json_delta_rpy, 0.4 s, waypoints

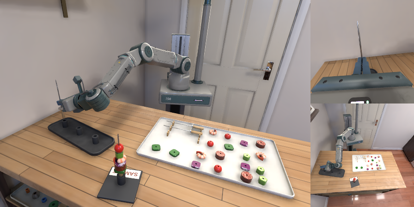R 582 -541 134, -35 -90 -26, -93 37 0, 3. Camera 1259 -88 471, -90 -5 -42, -7 100 3

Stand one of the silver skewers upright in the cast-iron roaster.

{"arm": {"position": {"x": -1.0, "y": -1.0, "z": -9.8}, "grip": 0.00}}
